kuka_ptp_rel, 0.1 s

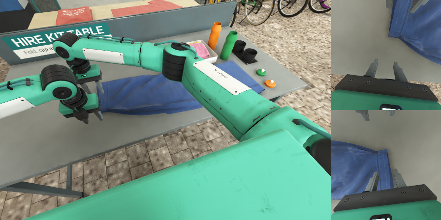R joints 83 -7 -83 57 84 -95 -114, 629 143 78, -8 -1 -100, 2 100 -1, 43. L joints 84 44 -89 123 80 -89 76, 484 157 79, 8 0 -100, -4 -100 0, 45. Torso joints 561. Base. Camera 125 -21 542, 55 -18 -82, -32 -95 0

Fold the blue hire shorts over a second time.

R: PTP_REL {A1 -0.05, A2 -0.03, A3 0.00, A4 -0.28, A5 0.02, A6 0.05, A7 -0.24}
L: PTP_REL {A1 -0.03, A2 -0.13, A3 -0.03, A4 -0.25, A5 0.02, A6 0.01, A7 -0.11}
SET_base({forward 3.4, left -0.9, turn_left -0.01})
